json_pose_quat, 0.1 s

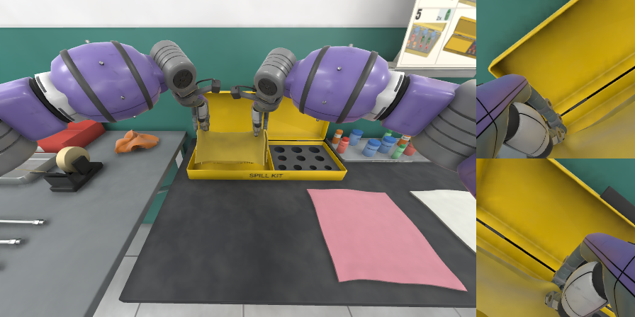R 663 -62 154, 2 0 -100, 100 -1 2, 0, tips 18 44 121, 19 61 126, 5 59 125, -12 54 122. L 668 111 167, 2 0 -100, -100 1 -2, 0, tips 19 -51 120, 22 -58 126, 5 -52 124, -12 -49 122. Base. Head 0 38. Camera 197 0 410, 79 0 -62, 0 -100 0
{"right": {"position": [0.663, -0.062, 0.154], "rotation": [0.007, 0.711, 0.703, 0.006], "gripper": 0.000, "thumb": [0.018, 0.044, 0.121], "index": [0.019, 0.061, 0.126], "middle": [0.005, 0.059, 0.125], "ring": [-0.012, 0.054, 0.122]}, "left": {"position": [0.668, 0.111, 0.167], "rotation": [0.008, -0.704, 0.710, -0.009], "gripper": 0.000, "thumb": [0.019, -0.051, 0.120], "index": [0.022, -0.058, 0.126], "middle": [0.005, -0.052, 0.124], "ring": [-0.012, -0.049, 0.122]}, "base": [0.000, 0.000, 0.000], "head": [-0.002, 0.663]}

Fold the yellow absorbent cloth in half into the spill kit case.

{"right": {"position": [0.660, -0.063, 0.142], "thumb": [0.022, 0.078, 0.100], "index": [0.020, 0.034, 0.113], "middle": [0.005, 0.047, 0.119]}, "left": {"position": [0.665, 0.111, 0.155], "thumb": [0.021, -0.079, 0.101], "index": [0.019, -0.030, 0.112], "middle": [0.005, -0.042, 0.119]}}
